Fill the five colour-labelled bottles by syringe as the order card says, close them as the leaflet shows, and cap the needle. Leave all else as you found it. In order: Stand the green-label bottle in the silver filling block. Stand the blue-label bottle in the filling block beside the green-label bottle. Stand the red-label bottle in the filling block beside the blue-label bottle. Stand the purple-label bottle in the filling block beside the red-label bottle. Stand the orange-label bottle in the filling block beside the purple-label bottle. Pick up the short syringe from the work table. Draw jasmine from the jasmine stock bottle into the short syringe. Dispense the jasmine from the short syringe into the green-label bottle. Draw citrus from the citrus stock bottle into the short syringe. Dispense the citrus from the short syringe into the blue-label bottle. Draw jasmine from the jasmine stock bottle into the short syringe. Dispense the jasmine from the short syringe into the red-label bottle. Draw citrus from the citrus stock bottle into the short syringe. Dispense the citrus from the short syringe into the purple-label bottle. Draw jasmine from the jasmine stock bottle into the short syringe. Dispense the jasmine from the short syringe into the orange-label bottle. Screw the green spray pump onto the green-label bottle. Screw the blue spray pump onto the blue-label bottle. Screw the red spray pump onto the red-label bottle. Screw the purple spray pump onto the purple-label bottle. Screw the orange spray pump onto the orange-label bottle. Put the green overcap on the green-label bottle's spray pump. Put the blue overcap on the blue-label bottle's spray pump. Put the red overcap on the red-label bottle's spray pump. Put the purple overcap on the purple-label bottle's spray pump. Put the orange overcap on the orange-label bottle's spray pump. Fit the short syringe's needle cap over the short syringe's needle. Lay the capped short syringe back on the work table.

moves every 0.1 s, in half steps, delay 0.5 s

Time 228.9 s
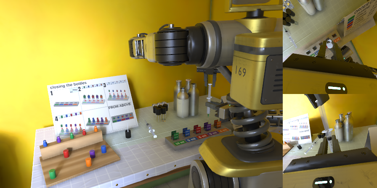C518 R576594492445501583583500555015e671580416 L577573491512594532593500464022e498523470

R500496500 L500508500
R500494500 L500512500
R500492500 L498514499
L498514499
L498514499
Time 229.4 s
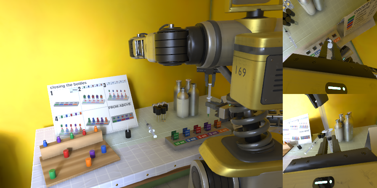C518 R576594492445501583583500555015e671580416 L577572491512594532593500464015e498523470

L498516499
L498516499
L498516499
L498516499
L498516499
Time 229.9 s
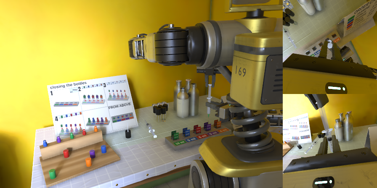C518 R576594492445502583583500555015e671580416 L577573491513594532593500464015e498524470

L498516499
L498516499
L498516499
L498518499
hold
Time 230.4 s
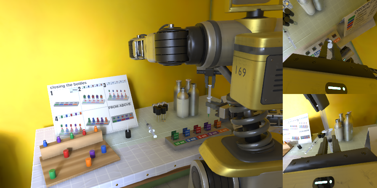C518 R576594492445502583583500555015e671580416 L577574492513594532593500464015e498524470

L498516499
L498516499
L498518499
hold
L498516499
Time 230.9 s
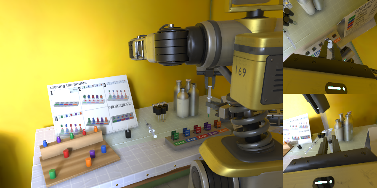C518 R576594492445502583583500555015e671580416 L577576492513594532593500464015e498525470

L498516499
L498518499
hold
L498516499
L498516499
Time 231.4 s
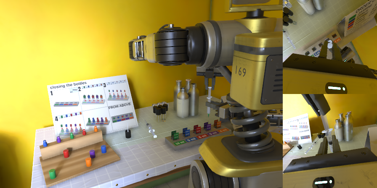C518 R576594492445502583583500555015e671580416 L577577492513594532593500464015e498526470

L498516499
L498516499
L498516499
L498516499
L498516499
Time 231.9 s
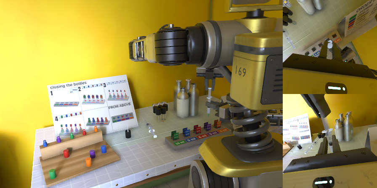C518 R576594492445502583583500555015e671580416 L577578492513594532593500464015e498526470

L498516499
L498516499
L498516499
L498516499
L498516499
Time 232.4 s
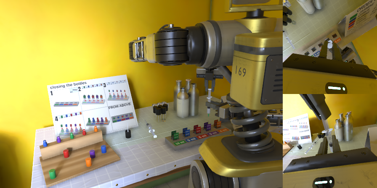C518 R576594492445502583583500555015e671580416 L577579492513594532593500464015e498527470

L498516499
L498518499
hold
L498516499
L498516499
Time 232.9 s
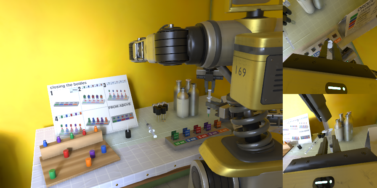C518 R576594492445502583583500555015e671580416 L577580492513594532593500464015e498527470

L498516499
hold
hold
hold
hold
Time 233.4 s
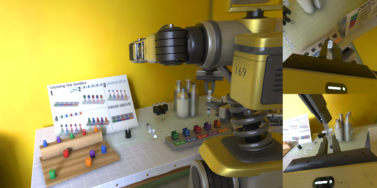C518 R576594492445502583583500555015e671580416 L577581492513594532593500464015e498528470

hold
L500516500
L500522500
L498522499
L498518499
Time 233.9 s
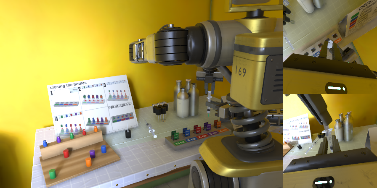C518 R576594492445502583583500555015e671580416 L577582492513594532593500464015e498528470

L498518499
hold
L498518499
hold
L498516499
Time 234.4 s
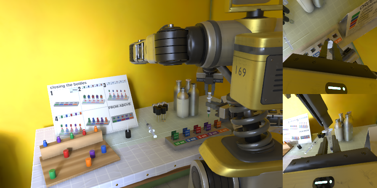C518 R576594492445502583583500555015e671580416 L577583492513594532593500464015e498529470

hold
R498496499
hold
R500496500502500501500 L500510500
R500498500 L500508500
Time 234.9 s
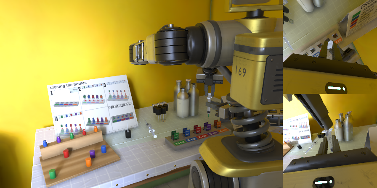C518 R576594492445502583583500555015e671580416 L577584492513594532593500464015e498530470

L498506499
R498500499 L498504499500500500510
hold
R501506498 L500502500
hold
